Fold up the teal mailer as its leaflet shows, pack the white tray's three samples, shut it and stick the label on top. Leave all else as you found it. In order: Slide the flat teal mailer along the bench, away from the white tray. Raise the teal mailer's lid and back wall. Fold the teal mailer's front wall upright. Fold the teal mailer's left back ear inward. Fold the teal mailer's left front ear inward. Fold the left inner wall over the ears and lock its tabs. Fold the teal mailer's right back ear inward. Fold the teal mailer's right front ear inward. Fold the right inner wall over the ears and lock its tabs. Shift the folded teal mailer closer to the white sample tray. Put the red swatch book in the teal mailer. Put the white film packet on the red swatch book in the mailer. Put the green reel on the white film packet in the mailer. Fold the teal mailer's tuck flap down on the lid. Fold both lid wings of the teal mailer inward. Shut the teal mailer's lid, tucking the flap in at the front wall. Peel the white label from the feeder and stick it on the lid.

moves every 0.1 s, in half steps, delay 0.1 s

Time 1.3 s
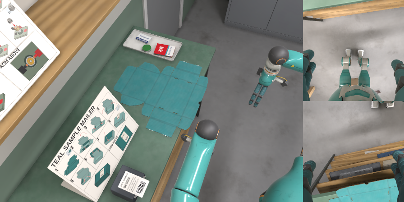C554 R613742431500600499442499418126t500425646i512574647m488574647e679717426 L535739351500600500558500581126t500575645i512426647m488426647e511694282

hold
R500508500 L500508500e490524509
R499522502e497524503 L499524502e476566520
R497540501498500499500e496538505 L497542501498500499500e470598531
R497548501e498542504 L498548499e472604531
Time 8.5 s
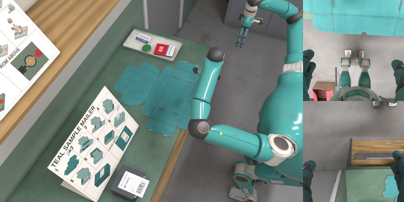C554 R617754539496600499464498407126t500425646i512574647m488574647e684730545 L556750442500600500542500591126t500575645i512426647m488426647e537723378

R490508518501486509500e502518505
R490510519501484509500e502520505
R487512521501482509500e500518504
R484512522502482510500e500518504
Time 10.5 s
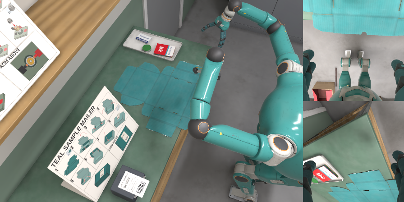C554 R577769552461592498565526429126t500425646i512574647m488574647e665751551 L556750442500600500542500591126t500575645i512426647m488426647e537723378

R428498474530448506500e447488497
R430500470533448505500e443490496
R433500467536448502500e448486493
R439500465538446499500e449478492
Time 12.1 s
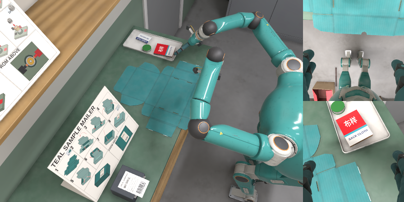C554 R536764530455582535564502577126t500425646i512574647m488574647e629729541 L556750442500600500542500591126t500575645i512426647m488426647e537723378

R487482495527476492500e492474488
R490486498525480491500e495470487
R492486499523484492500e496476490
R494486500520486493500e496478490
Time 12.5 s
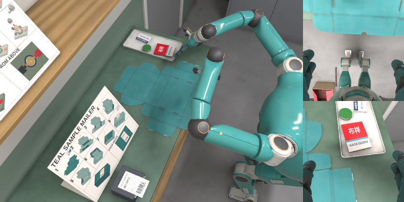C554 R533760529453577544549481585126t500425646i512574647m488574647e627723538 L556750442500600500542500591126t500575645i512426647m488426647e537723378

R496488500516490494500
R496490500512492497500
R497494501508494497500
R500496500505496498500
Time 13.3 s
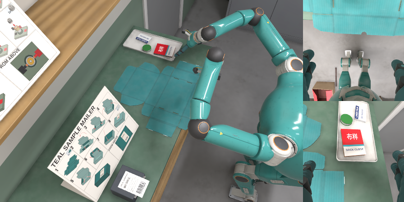C554 R532757530452572550539466586126t500425646i512574647m488574647e626720537 L556750442500600500542500591126t500575645i512426647m488426647e537723378

Rt500512500i500488500m500488500e501494498 L407508474499504528500t500488500i500512500m500512500e512448436
Rt500511500i500489500m500489500 L388508466499506534500t500488500i500512500m500512500e517442429
Rt500509499i500490499m500490499 L387510465500506535500t500490500i500511500m500511500e512464440
Rt500507500i500489500m500489500 L388510468500506535500t500493500i500511500m500511500e502494449
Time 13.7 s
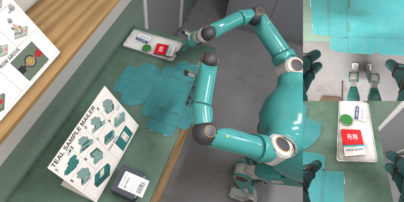C554 R532756529452572550539466586108t500436646i512562647m488562647e626719536 L537752437480598499544509590108t500563646i512438647m488438647e539715368

Rt500506500i500489500m500489500 L388512468499504534500t500495500i500511500m500511500e496510457
Rt500506500i500488500m500488500 L390512468500504537500t500495500i500511500m500511500
Rt500506500i500489500m500489500 L388510468500506537500t500494500i500511500m500511500
R500500500t500507500i500489500m500489500 L390510467499506534500t500493500i500511500m500511500
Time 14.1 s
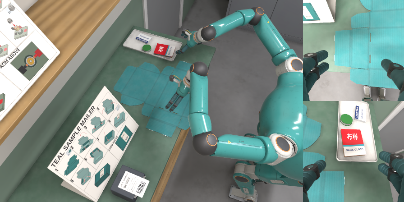C554 R532757530452572550539466586088t500444646i512549647m488549647e626719536 L513754430456590500543520588088t500556646i512451647m488451647e539715358

Rt500508500i500495500m500495500 L387512465498504536500t500492500i500510500m500510500
Rt500509500i500495500m500495500 L388512468500504537500t500491500i500505500m500505500
Rt500509500i500496500m500496500 L396512469501506533500t500491500i500503500m500503500
Rt500509500 L434508481500504522500t500491500
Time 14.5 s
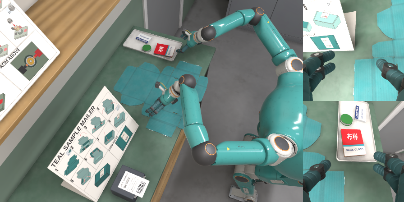C554 R532757530452572550539466586071t500453646i512541647m488541647e626719536 L488756423435576502540532586069t500547646i512461647m488461647e538720350

Rt500504499i500494499m500494499 L479502493t500497499i500506499m500506499
R499500502t500502500i500499500m500499500 Lt500498500i500501500m500501500
Rt500506499i500495499m500495499 Lt500494499i500505499m500505499
Rt500502500i500501500m500501500 Lt500498500i500498500m500498500
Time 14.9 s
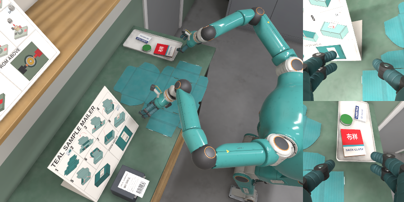C554 R532757530452572550539466586061t500459645i512537646m488537646e626719536 L483757421431572502539535585061t500541646i512464647m488464647e538722347

Rt500501500
R497518501 L497516503t500501500
R490550504 L491548505
R484576506 L487572505
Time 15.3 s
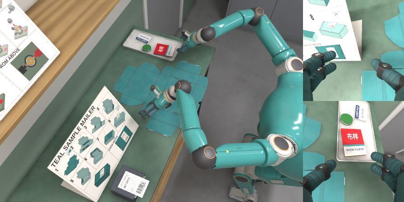C554 R531759530452572550539466586059t500462645i512537646m488537646e626719536 L482759422430572502538535586059t500539645i512462646m488462646e537723347

R482582506500498500500 L485578505500498500500
R482580506 L487576505
R485578505 L488572503
R490572504 L493566501
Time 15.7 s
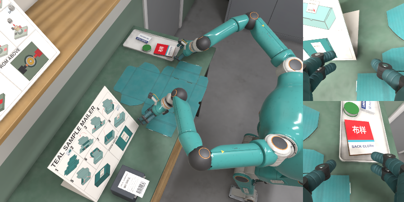C554 R527776531452572550538466586059t500461645i512537646m488537646e622726537 L479775423431572502538535586060t500539645i512462646m488462646e535729349

R496562500e493520501 L498558499
R500546500 L503542499
R503532499 L503530499
R503520499 L502518501
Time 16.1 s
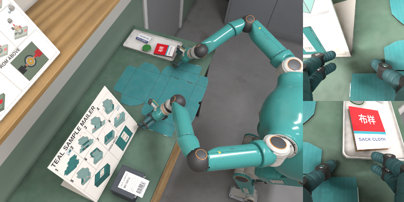C554 R526789531451572550538466586058t500463645i512537646m488537646e620732537 L479787423430572502538535586060t500539645i512462646m488462646e534736349

hold
Rt500497500
Rt500496500 L500500500500498500500
Rt500495501
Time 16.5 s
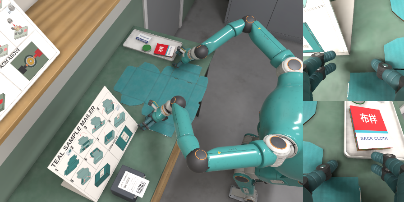C554 R526789531451572549538467586056t500464645i512537646m488537646e620732538 L479788423431572502538534586060t500539645i512462646m488462646e534736349

Rt500494501
L499502502
Rt500494501 L499504502
R504512502t500493501 L497506501
L498504499
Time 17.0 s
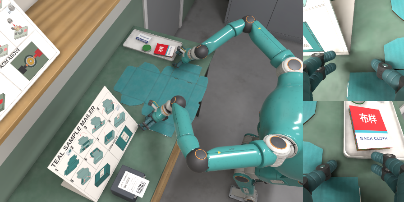C554 R526789531451572549538467586057t500463645i512537646m488537646e620732538 L479788423430572501537534586059t500539645i512462646m488462646e534736350

Rt500493501
Rt500492501
hold
R507510499 L503504497t500501500
R513506495t500492501 L511504494
R528504486t500492501 L526502485
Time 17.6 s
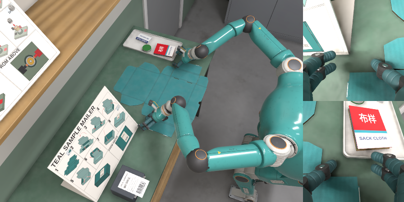C554 R527789531451571549539467586058t500462645i512537646m488537646e621732538 L480788423430572502537534586059t500538645i512462646m488462646e534736349

R546504474 L541502474500502500500t500502501
R558504466 L551502467
R559506462502500496500 L549502466498502499500t500502501
R553506468t500496500 L544504473e510490472
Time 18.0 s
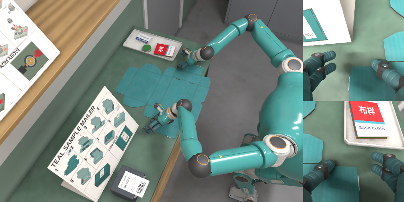C554 R535788526451572549538467586062t500458646i512537646m488537646e624731540 L487788418430571502538534586059t500539646i512462646m488462646e535735343

R543506475t500497500 L535504478t500502500e509488480
R528490486 L523486488
R509458495499502497500t500498500e506476496 L506452496
R480438502488502502500t500500499e507468494 L516434513500500496500t500501500
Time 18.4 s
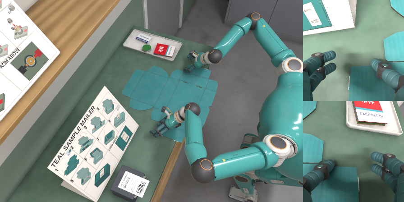C554 R544787521452572550538466586064t500456646i512537646m488537646e628729541 L495786413430572502538534586061t500540646i512462646m488462646e537732338

R454446507469502506500t500504499 L550444532503498488500t500499500
R433470511450504511500 L581472545505498483500
R421492512437506515500t500503500 L597492552505496478500
R417504511432506517500 L602502552505496478500
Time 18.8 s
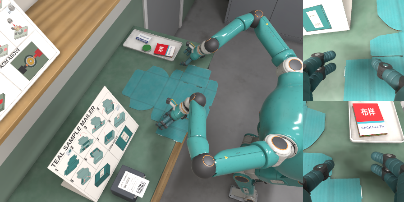C554 R535778522449579535542487590061t500459645i512537646m488537646e629727541 L505777419436577503540530587061t500540646i512462646m488462646e537728342

R415508510429506518500 L604504553505496478500
R414510509429506518500 L605506551506496476500e495486563
R414512509431506519500 L605506551506496476500
R414512509431506519500 L605506551505498478500
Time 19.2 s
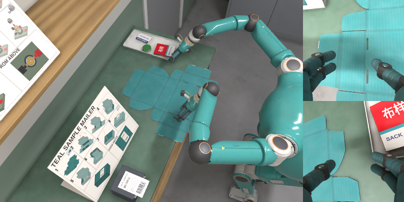C554 R517779523441581496545537581060t500460645i512538646m488538646e625735541 L527777430449586505541520589060t500539646i512462646m488462646e535726356

R415512510431506521500 L604506553505498478500
R435512510445506516500 L602504552506496476500
R469508506473504508500 L605504551506496476500
L583504540505498483500
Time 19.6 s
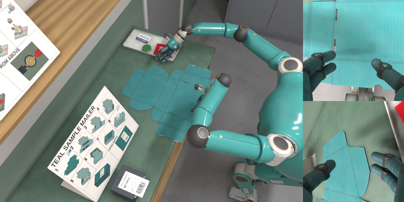C554 R500781524431563464541574552060t500460645i512538646m488538646e615749536 L550779441463593507541510591060t500539646i512462646m488462646e535725371

L540502519
L507502503502500496500
hold
L498500499
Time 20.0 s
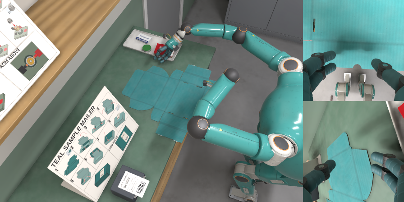C554 R499781524430561463540577550060t500460645i512538646m488538646e614750536 L561779446470595509541504591060t500539646i512462646m488462646e536726379

L499516502
R501500503 L498550504e497520507
R500500504 L498564504
L499554502
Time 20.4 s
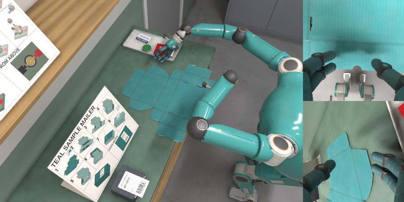C554 R499781524430561463541577550060t500460645i512538646m488538646e614750536 L561784446471595509541504591060t500539646i512462646m488462646e536728379

L500540500
L500532500
L500524500
L498512499
